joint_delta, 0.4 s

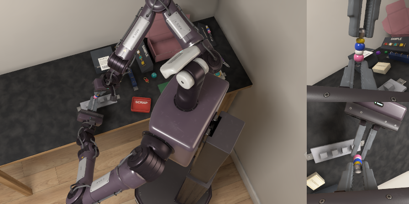R joints 117 20 -129 117 -42 -15 -138, 482 -24 207, 42 21 -88, 56 71 43, 15. L joints 43 43 -93 87 25 29 -151, 505 -3 149, 40 -91 3, -81 -37 -45, 11. Torso joints 859. Base. Camera -70 465 1521, 21 -39 -90, -87 -50 2

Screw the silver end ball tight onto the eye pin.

R429545578492429471899496 L500500500500500500500489 B500500500
